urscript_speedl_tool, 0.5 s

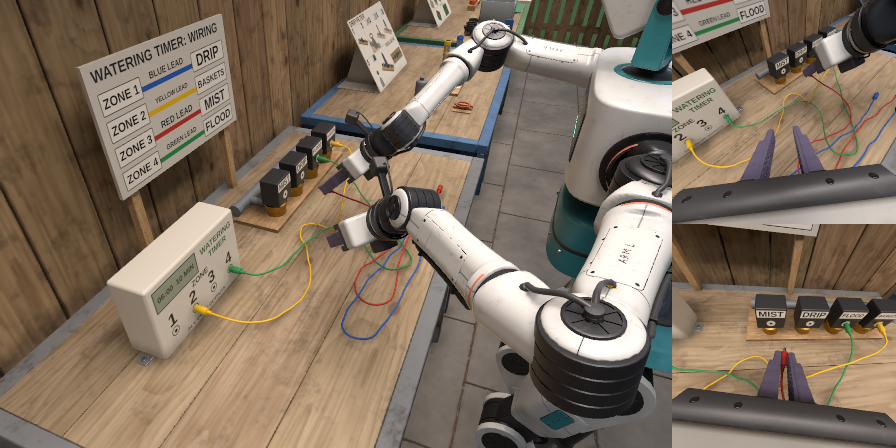R -22 584 946, -57 73 37, 54 -1 84, 12. L 10 545 700, -38 68 63, 85 0 52, 34. Base. Camera 691, 0 59 81, 100 1 0

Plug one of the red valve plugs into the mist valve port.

speedl(in_tool([0.030, -0.050, 0.090, 0.23, 0.01, -0.24]), a=5) # right
rq_move(255) # right
speedl(in_tool([0.000, 0.000, 0.000, 0.00, 0.00, 0.00]), a=5) # left
rq_move(188) # left
set_base([0.000, 0.000, 0.000])
